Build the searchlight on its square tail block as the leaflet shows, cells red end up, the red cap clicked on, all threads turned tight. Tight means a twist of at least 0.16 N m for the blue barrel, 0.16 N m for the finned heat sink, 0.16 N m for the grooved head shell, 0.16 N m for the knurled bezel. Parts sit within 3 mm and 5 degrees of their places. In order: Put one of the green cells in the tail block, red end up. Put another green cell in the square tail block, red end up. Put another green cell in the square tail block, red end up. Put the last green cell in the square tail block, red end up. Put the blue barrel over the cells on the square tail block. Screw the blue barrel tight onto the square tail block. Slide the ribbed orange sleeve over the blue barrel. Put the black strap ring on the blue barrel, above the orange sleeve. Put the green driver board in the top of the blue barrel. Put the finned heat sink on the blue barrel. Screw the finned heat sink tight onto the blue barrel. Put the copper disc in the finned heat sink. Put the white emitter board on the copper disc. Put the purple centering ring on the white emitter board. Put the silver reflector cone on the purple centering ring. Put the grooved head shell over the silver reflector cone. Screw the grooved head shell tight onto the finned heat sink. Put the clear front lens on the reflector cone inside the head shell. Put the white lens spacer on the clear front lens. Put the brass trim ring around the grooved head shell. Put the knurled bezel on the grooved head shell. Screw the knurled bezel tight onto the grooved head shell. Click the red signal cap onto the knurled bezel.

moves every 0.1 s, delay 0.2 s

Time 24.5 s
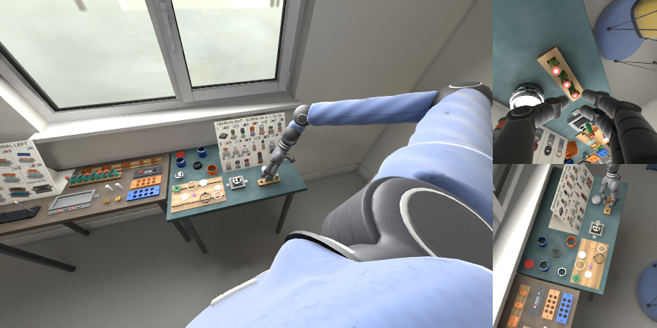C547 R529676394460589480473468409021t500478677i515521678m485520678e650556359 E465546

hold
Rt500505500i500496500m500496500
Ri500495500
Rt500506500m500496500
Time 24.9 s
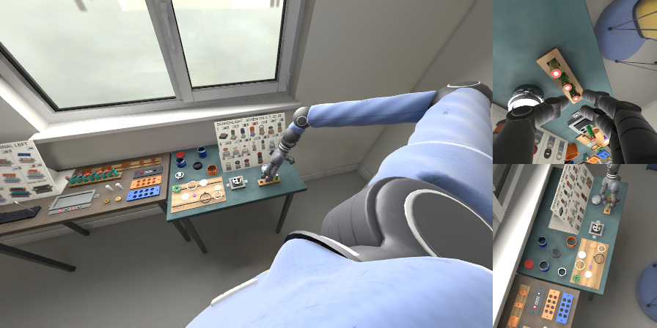C546 R529677394460590481473469409020t500478677i515521678m485520678e649556359 E465546

Rt500505500i500495500m500496500
Rt500505500i500495500m500496500
Rt500501500i500499500m500495500
Ri500500499m500495500
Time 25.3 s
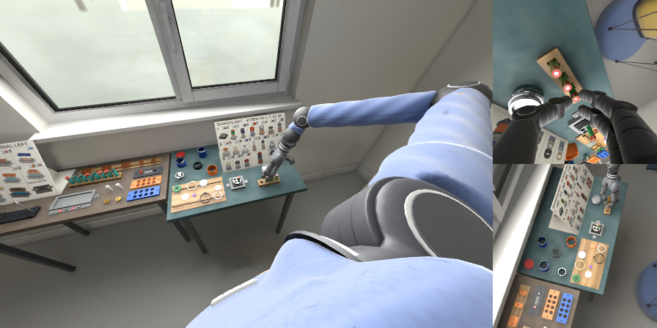C546 R529677394460590481473469409009t500485677i515516678m485515678e649556359 E465546

Rm500495500
Rm500495500
Rt500503499i500498500m500500499
Rt500506498i500496499m500499499
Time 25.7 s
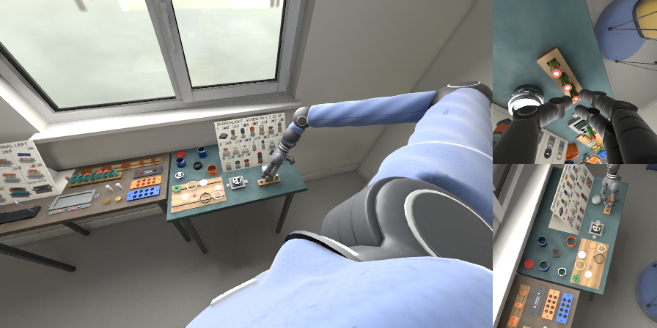C546 R529677394460590481473469409006t500485677i515516678m485509678e649556359 E465546

Rt500509496i500493498m500497498
hold
Rt500507497i500492497
Rt500506498
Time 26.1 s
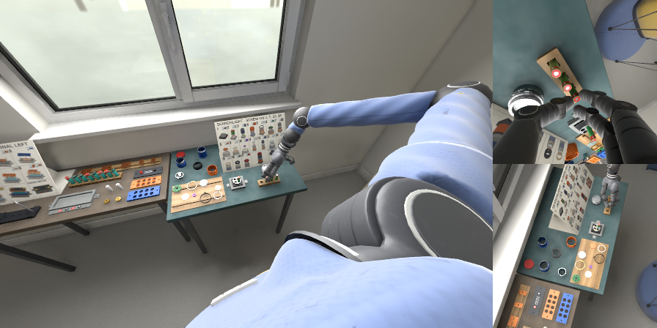C546 R529677394460590481473469409002t500488676i515517678m485507676e649556359 E465546

hold
hold
R500490499
R499481499
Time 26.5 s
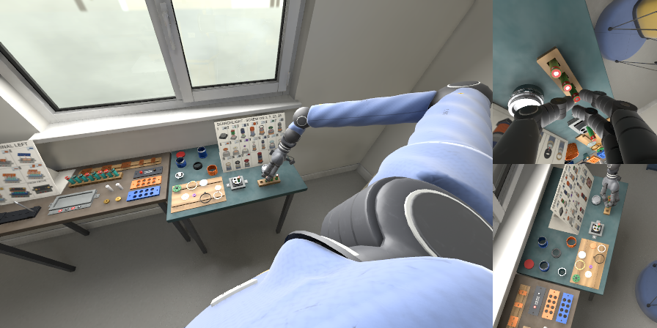C546 R529677394460590481473469409001t500488676i515516678m485506676e649556359 E465546

R493473498
R485469497
R470468496
R457470494
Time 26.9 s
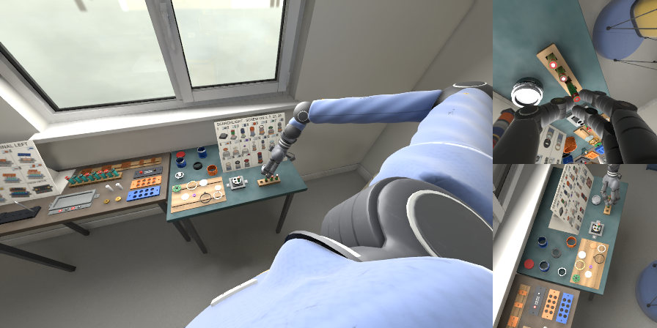C546 R528669394459590481473469409001t500488676i515516678m485505676e650555358 E465546

R448475494e469485531
R445481494e464485533
R444486493e460486533
R446490493e461489531
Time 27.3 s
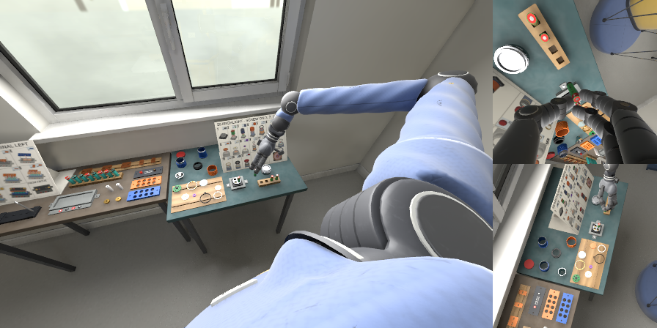C546 R510659392460590481473469409001t500488676i515516678m485505676e642552367 E465546

R454494494e464491526
R465500495
R481505497
R494507498
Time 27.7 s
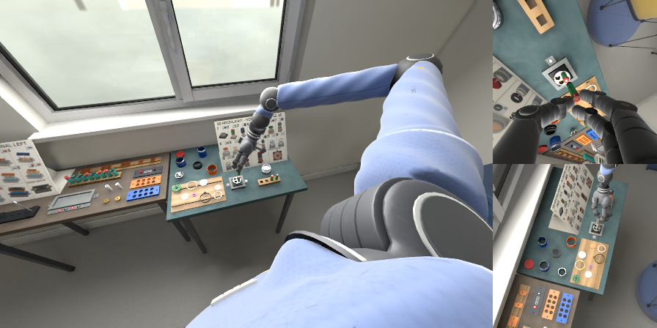C547 R489655390460590481473469409001t500488676i515516678m485505676e625545380 E465546

R500504499
R501501499
hold
Rt500505498i500491497
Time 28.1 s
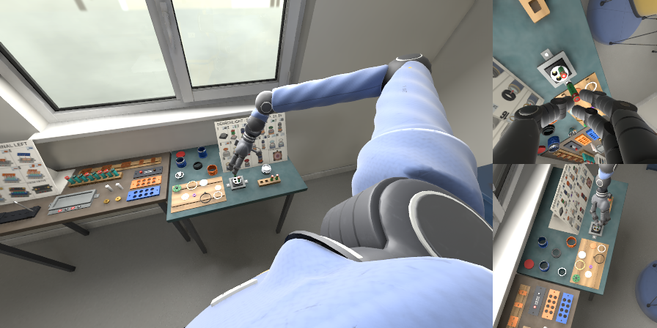C547 R486658390460590481473468409001t500488676i515516678m485505676e620546383 E465546

hold
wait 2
R500502499
R500506499
R500515499
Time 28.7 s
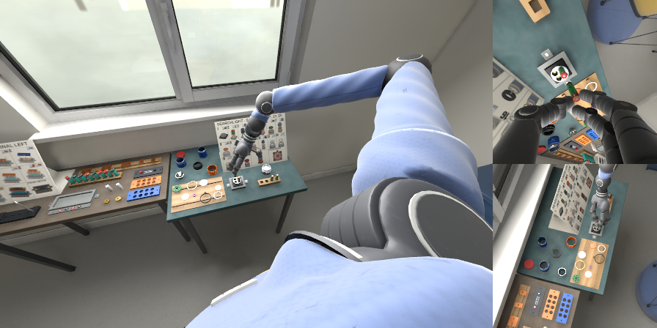C547 R486658390460589481473469409001t500488676i515516678m485505676e621546383 E465546

R500522499
R499521499
R500516499500500500500
R500510499
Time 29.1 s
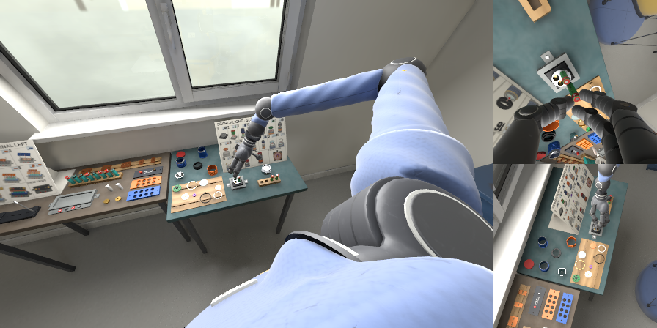C547 R486666390460590481473468409001t500488676i515516678m485505676e619548384 E465546

R500507498
R500506498
R500505499e498500501
R500502499
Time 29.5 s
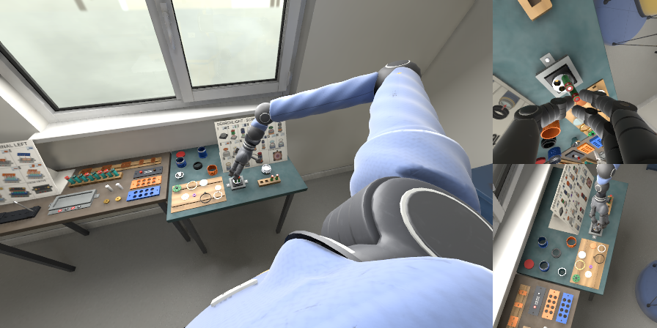C547 R486670390460589481473468409001t500488676i515516678m485505676e618550385 E465546

hold
R500499499
hold
Rt500504499i500493498
Rt500501499i500497499
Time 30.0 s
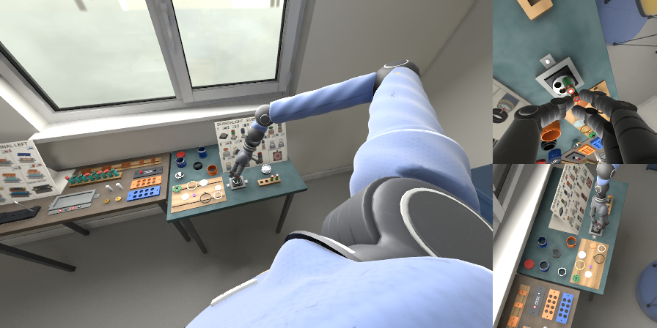C547 R486672390460589481473468409001t500488676i515516678m485505676e617550385 E465546

Rt500499500i500501500m500501500
Rt500498500i500502500m500503500
Rt500497500i500504500m500504500
Rt500496500i500504500m500505501
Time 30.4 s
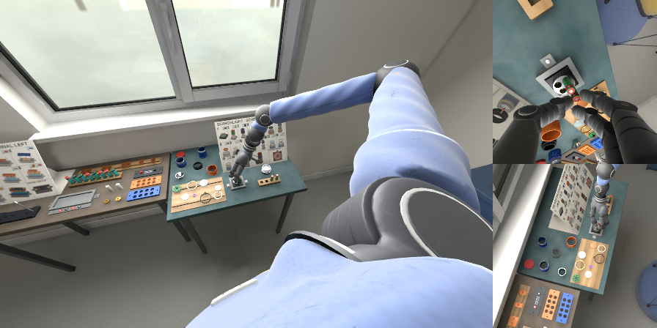C547 R486672390460589481473468409003t500486677i515517678m485506676e617550385 E465546

Rt500496500i500502500m500507501
Ri500499500m500507501
R500497499t500496500i500500499m500508501
R500489499t500496500m500507501
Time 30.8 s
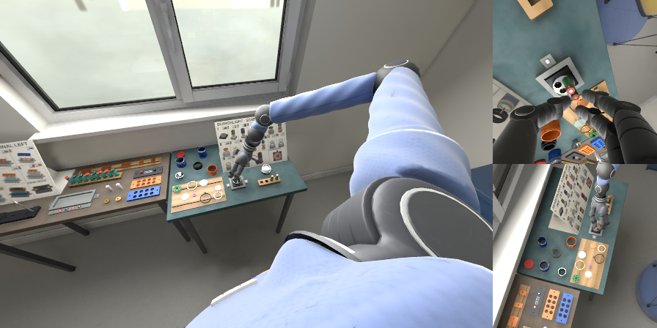C547 R486672390460589481473468409013t500482677i515521678m485512677e617550385 E465546

R504481499i500501500
R517477500
R533479502
R546484504
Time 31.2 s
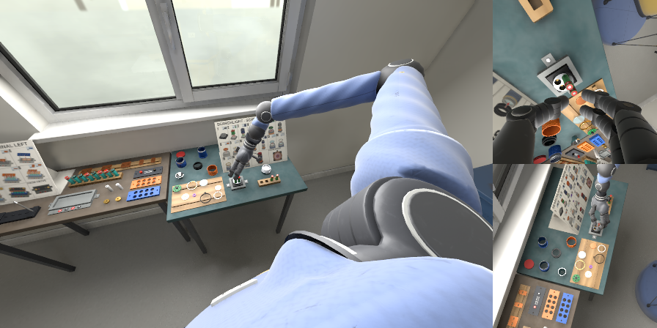C547 R488667390460589481473468409020t500478677i515521678m485520678e619549384 E465546

R554490505
R557494506
R558498506
R558502506
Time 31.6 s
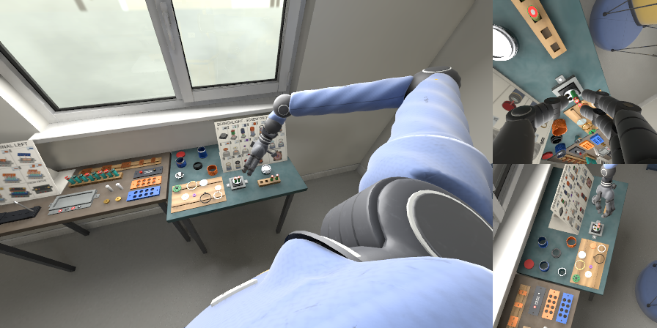C546 R507662392459589481473468409021t500478677i515521678m485520678e636551372 E465546

R555507505
R545513504
R532516503
R516515501
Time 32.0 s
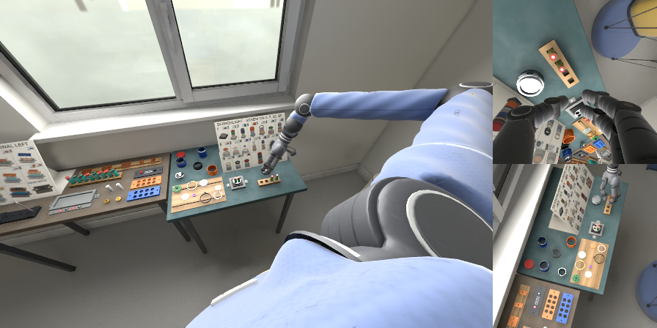C546 R531664395459589481473468409021t500478677i515521678m485520678e651555357 E465546

R505511500
R499505499
hold
hold
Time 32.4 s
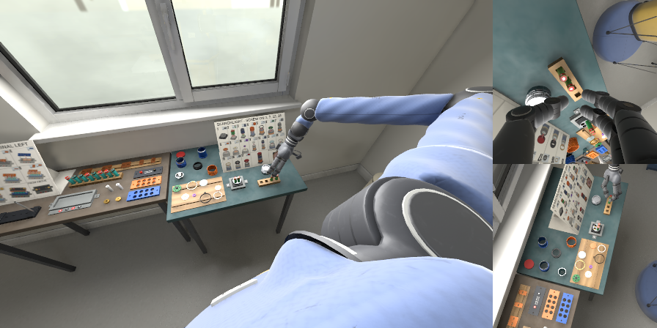C546 R537670396460589481473468409021t500478677i515521678m485520678e655557353 E465546

hold
R501507499
R501516499
R501518499
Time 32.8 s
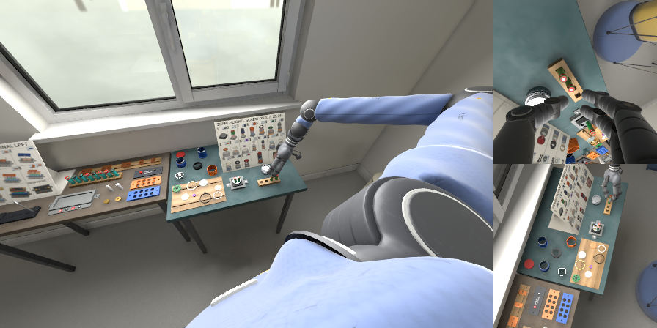C546 R537670396460590481473468409021t500478677i515521678m485520678e655557353 E465546

R500512499
R500506498
hold
hold
